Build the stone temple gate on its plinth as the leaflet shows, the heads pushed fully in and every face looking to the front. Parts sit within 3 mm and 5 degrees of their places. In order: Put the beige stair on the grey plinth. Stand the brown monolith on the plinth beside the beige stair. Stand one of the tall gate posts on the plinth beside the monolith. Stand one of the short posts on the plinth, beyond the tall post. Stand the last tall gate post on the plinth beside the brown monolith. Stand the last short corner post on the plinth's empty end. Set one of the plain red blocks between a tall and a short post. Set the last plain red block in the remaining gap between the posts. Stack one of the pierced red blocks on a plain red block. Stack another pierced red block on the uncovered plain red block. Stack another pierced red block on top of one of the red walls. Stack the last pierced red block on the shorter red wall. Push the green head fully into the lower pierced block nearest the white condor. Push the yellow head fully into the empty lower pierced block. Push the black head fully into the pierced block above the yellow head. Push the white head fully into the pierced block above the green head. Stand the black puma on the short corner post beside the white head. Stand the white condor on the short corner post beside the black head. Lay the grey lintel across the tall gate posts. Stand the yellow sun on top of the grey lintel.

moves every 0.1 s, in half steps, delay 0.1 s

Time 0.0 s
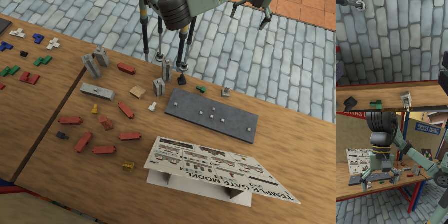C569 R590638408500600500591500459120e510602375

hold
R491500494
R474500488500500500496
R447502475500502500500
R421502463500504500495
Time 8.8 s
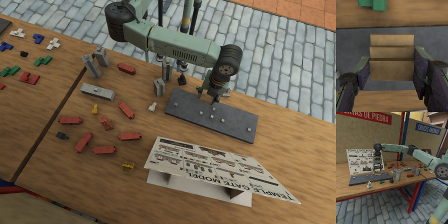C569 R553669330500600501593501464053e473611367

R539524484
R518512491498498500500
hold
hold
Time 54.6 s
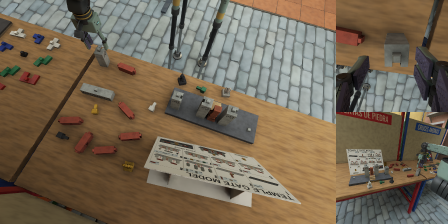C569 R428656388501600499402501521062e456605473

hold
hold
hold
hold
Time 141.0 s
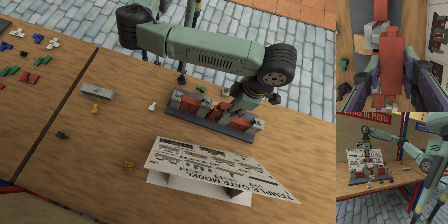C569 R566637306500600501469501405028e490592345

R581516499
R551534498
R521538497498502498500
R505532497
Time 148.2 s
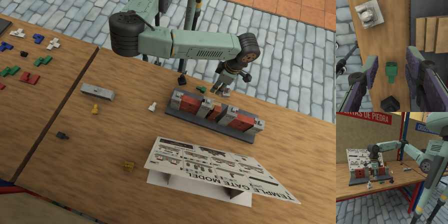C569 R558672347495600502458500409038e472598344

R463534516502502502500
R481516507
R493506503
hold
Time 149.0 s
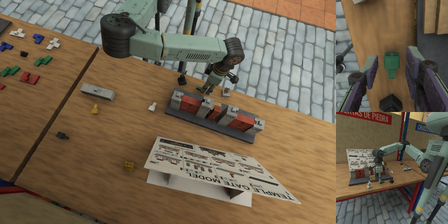C569 R553678350494600503457500410038e468600345

R500536502
R500534500
R500526500
R500514500
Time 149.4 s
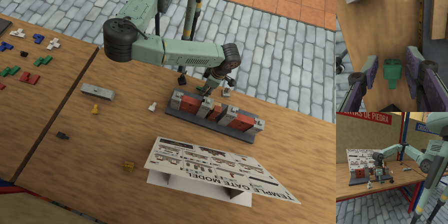C569 R553684350493600503457500410038e469603344

hold
hold
R500500500500500500478
hold
hold
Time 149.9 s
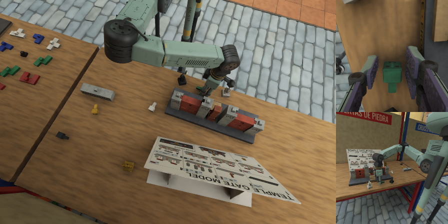C569 R553685350494600503457500410033e469604344

hold
hold
hold
hold
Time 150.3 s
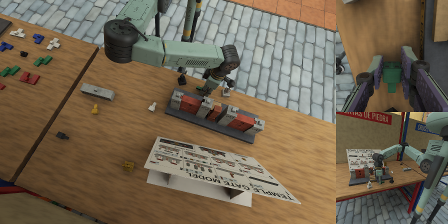C569 R553685350494600503457500410023e469604344

R500500500500500500492
hold
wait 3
R502488498500492500500
R505474497500482498500
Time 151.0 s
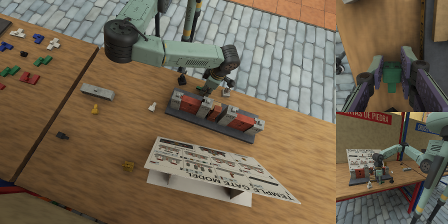C569 R553685350494600503457500410023e469604344

R509454493500466498500
R512440490500454498500
R518428487500444498500
R521426483500440498500
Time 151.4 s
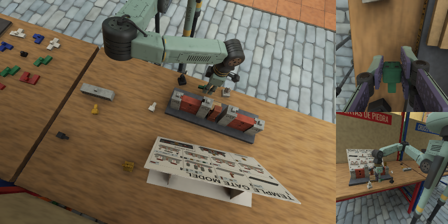C569 R555675348495600501483500402023e469600345

R528430478500438500500
R537444471500438500500
R546468465500438500500
R553490458498436500500
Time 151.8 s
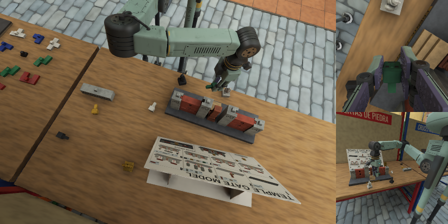C569 R560663344495600500521501402023e473599344

R558512453498436500500
R562524451498436500500
R564530451498436500500
R562530451498438500500
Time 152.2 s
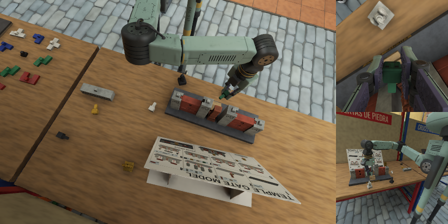C569 R574664333496600497567501426023e488605340

R558528453496442499500
R554526456496446499500
R542522466496458499500
R528514478498472500500
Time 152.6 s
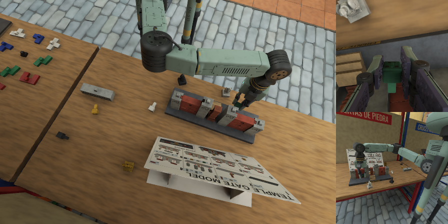C569 R585670324497600495591501458023e498610340

R512506490
hold
hold
hold
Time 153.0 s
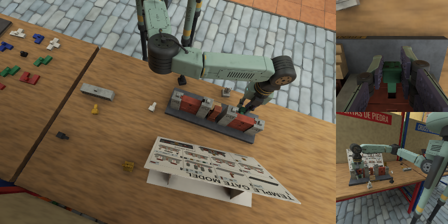C569 R588671322497600494594500466023e500611340

R499500496500498500500
R499500492
R498500489
R497500491
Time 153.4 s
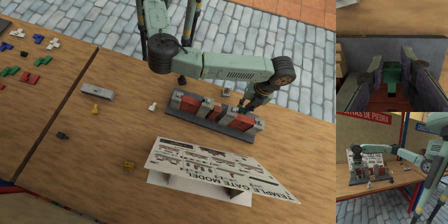C569 R587671321498600494594500466023e500611340

R495500491
R496500489
R496500489
R498500489
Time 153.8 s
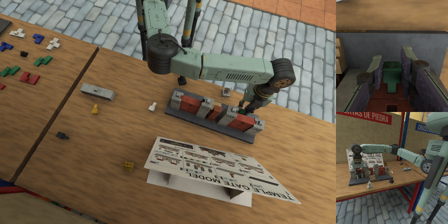C569 R587671319498600494594500466023e499611339

R498500489
R496500489
R495500491
R496500489
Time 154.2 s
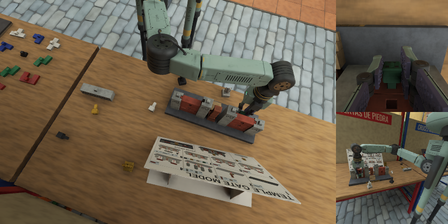C569 R586671317498600494594500466023e499611339

R498500489
R498498489
R497498491
R497500491
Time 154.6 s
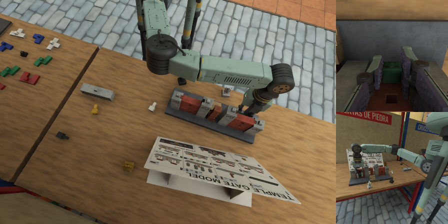C569 R585671315498600494594500466023e499611339

hold
R498500498
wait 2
R498500498500500500514
hold
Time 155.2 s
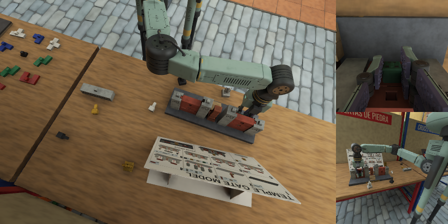C569 R585671314498600494594500467023e498612339

hold
hold
hold
hold
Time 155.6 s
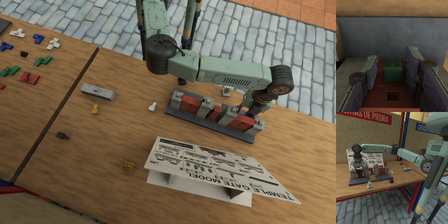C569 R585671314498600494594500467037e498612339

R502496500
R502492502
R503478505
R503462509
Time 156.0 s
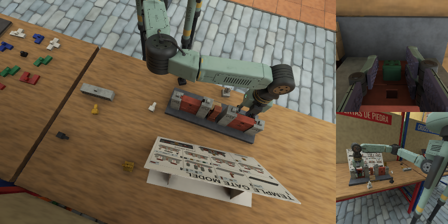C569 R585670314498600494594500466037e498611339

R498442512500504500500
R487428516500510500500
R467422527500522498500
R444428544500534498500
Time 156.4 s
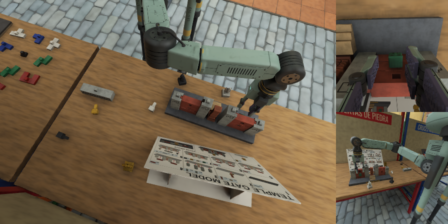C569 R583657317498600494592500462037e498606340

R426436559502546498500
R416440570505554497500
R410444571505558497503
R402452568504560499500
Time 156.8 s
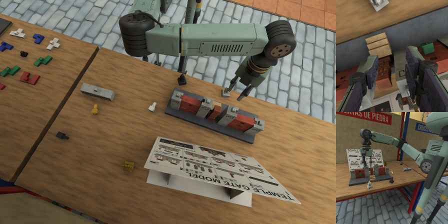C569 R568644330499600495574498433037e483596343

R397470552504558499500
R389490537504558499500
R379510523504560499500
R374524512504560501500e384510553
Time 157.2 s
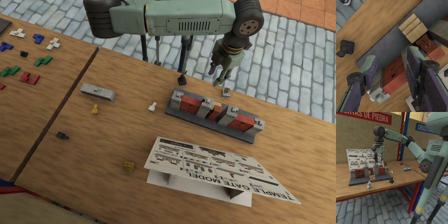C569 R543639340499600497536497407040e455589354

R372534504504560501500
R373538496504560501500
R372538488504560501503
R376538480504558501503
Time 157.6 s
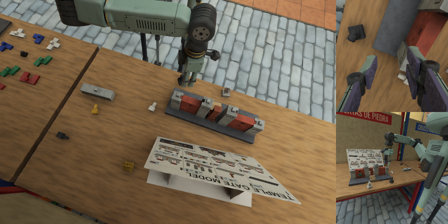C569 R520645340499600499499499400040e437592364

R379540473504556501500
R377542470504558501500
R377542468502560500500
R379540469502558502500
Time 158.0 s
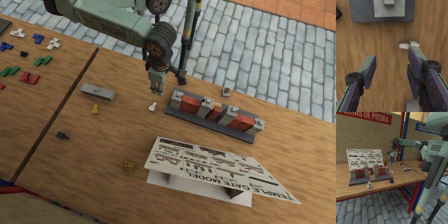C569 R492655334500600502454502411043e418598384

R377540468502558502500
R377540470502558502500
R379540471502558502503
R377542468503560505500
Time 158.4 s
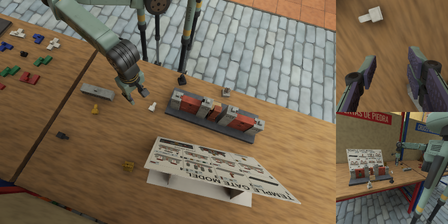C569 R470662329500600504425503433043e412601394

R375542468503558505500
R379540469501558504500
R381538469501556504500
R389536472501552504500
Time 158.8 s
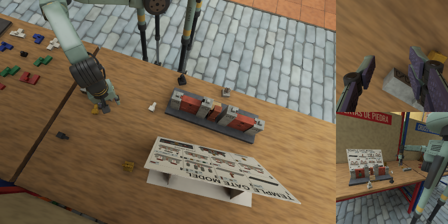C569 R441671322501600506403502475046e407605401

R407532475501546504500
R434522481499532504500
R463512488499518504500
R485506496
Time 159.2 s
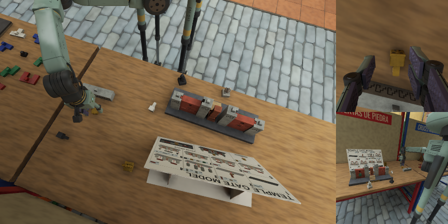C569 R426677318501600507400501500046e407607401

R498500498
hold
hold
hold
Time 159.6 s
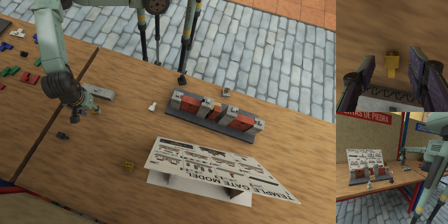C569 R426677318500600507400500500046e407607401

R500508500500502500500
R500516500
R500530500
R500536500500502500500
R502534500
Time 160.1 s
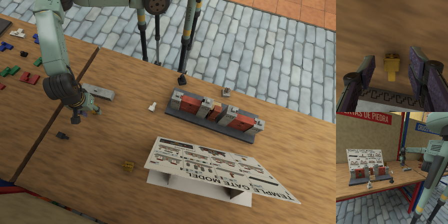C569 R426681318500600507400500501046e407610401

R500524500
R500512500
hold
hold
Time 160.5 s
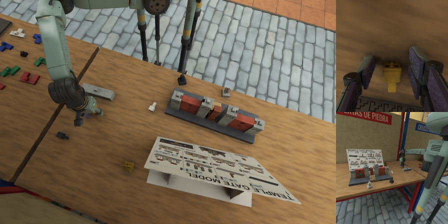C569 R426685318500600507400500502046e406611400

R500500500500500500470
hold
hold
hold
hold
